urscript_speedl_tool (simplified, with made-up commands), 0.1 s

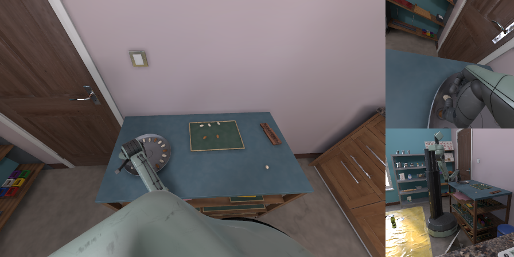R -340 772 372, 11 99 -8, -79 14 60, 6, tips 22 38 129, 24 74 130, 8 53 90, -13 49 79. Base. Camera 1602, 0 76 65, 100 0 0

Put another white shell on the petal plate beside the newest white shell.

speedl(in_tool([0.000, -0.013, -0.101, 0.00, 0.00, 0.00]), a=5)
rq_move(242)
set_thumb([0.000, 0.000, 0.000])
set_index([0.000, 0.000, 0.000])
set_middle([0.000, 0.000, 0.000])
set_ring([0.000, 0.000, 0.000])
set_base([0.000, 0.000, 0.00])
